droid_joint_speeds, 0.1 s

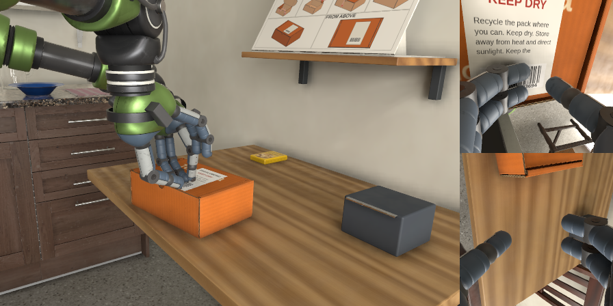R joints -29 -35 121 -1 -85 30, 310 -148 966, 66 -1 -75, 75 -1 66, 45, tips 0 -32 146, 12 31 147, -12 30 147. L joints -16 -3 78 68 -70 83, 407 -28 897, 1 -41 -91, 0 -91 41, 14, tips 0 17 145, 12 -14 146, -12 -15 146. Torso joints 829. Base. Camera -58 -572 1135, 71 65 -26, 68 -73 3

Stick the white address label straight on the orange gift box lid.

[-0.03, -0.01, 0.00, 0.00, 0.00, 0.03, 0.64, 0.000, 0.000, 0.000, 0.000, 0.000, 0.000, 0.000, 0.000, 0.000, 0.15, -0.28, 0.84, -0.24, -0.34, 0.39, 0.60, 0.000, 0.054, 0.000, 0.000, -0.082, -0.009, 0.000, -0.077, -0.004, 0.001, 0.000, 0.000, 0.00]
